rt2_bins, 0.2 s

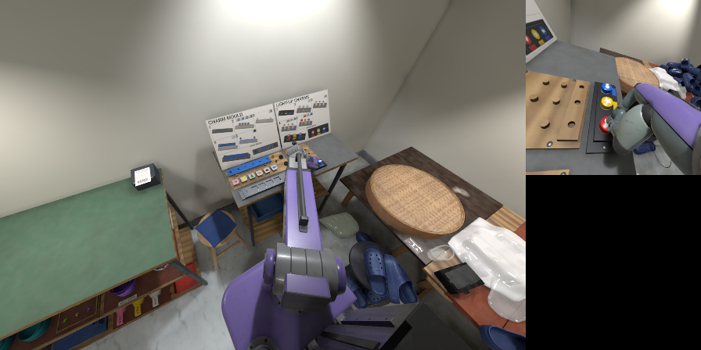R 487 -470 42, 27 -16 -95, -47 -88 1, 0, tips 21 45 80, 18 47 118, 6 36 87, -9 31 78, -20 32 71. Base. Head -31 50. Camera 19 131 815, 55 -33 -77, -52 -85 0

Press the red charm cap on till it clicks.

0 128 127 135 128 128 128 255 128 128 128 128 130 128 128 128 128 128 128 128 128 128 128 128 128 128 128 128
